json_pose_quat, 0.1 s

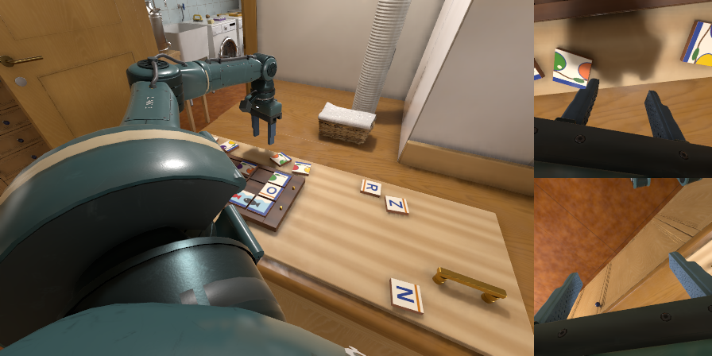R 291 -287 1223, 0 0 -100, 0 100 0, 110. L 392 645 974, 0 0 -100, -24 97 0, 59. Base. Head 60 41. Camera 71 73 1370, 38 65 -66, 86 -50 0
{"right": {"position": [0.291, -0.287, 1.223], "rotation": [0.000, 0.000, -1.000, 0.000], "gripper": 0.110}, "left": {"position": [0.392, 0.645, 0.974], "rotation": [0.001, -0.119, 0.993, -0.001], "gripper": 0.059}, "base": [0.000, 0.000, 0.000], "head": [1.044, 0.719]}

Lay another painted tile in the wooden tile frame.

{"base": [-0.022, 0.027, 0.032], "head": [1.041, 0.719]}
